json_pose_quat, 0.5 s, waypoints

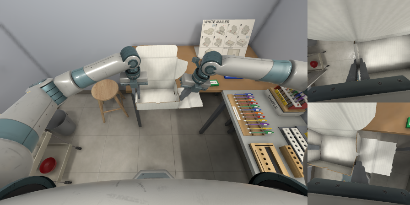R 544 -159 963, 9 26 -96, 4 -97 -26, 0. L 572 86 945, 0 0 -100, 2 -100 0, 9. Base. Head -1 56. Camera 129 -2 1537, 56 -1 -83, -1 -100 0
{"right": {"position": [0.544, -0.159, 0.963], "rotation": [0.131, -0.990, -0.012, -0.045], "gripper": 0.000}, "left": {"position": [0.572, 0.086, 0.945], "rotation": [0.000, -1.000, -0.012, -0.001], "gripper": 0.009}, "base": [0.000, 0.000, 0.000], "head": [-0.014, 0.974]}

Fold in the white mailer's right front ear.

{"right": {"position": [0.511, -0.090, 0.958], "rotation": [0.082, -0.997, -0.007, -0.006]}, "left": {"position": [0.571, 0.086, 0.945], "rotation": [-0.003, -1.000, -0.006, -0.002], "gripper": 0.006}}
